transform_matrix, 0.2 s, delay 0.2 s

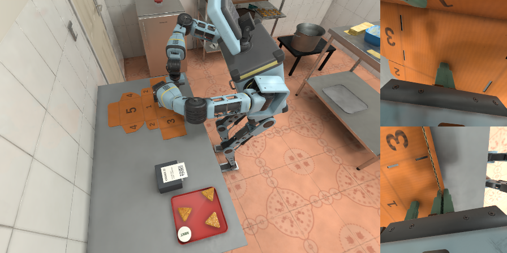R 462 -64 57, 2 -1 -100, -99 -15 -2, 3. L 561 -7 16, 7 -34 -94, -11 93 -34, 0. Base. Camera 476 850 911, -7 -59 -81, -99 12 -1
right matrix: 0.147 -0.989 0.021 0.462 -0.989 -0.147 -0.005 -0.064 0.008 -0.020 -1.000 0.057; gripper: 0.003
left matrix: -0.992 -0.106 0.065 0.561 -0.122 0.933 -0.338 -0.007 -0.025 -0.343 -0.939 0.016; gripper: 0.000
base: 0.000 0.000 0.000

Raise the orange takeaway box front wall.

right matrix: 0.148 -0.989 0.017 0.462 -0.989 -0.148 -0.006 -0.065 0.008 -0.016 -1.000 0.048; gripper: 0.000
left matrix: -0.993 -0.113 0.045 0.556 -0.122 0.937 -0.328 0.001 -0.005 -0.331 -0.943 0.030
